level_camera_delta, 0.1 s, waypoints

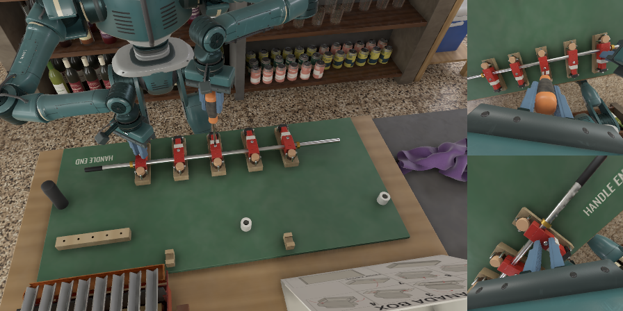R -268 764 610, 0 100 0, -87 0 49, 16. L -55 612 642, 0 100 0, -96 0 28, 29. Base. Camera 1655, 0 79 62, 100 0 0

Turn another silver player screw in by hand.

R498500502500386500500 L502500500500386500471 B500500500
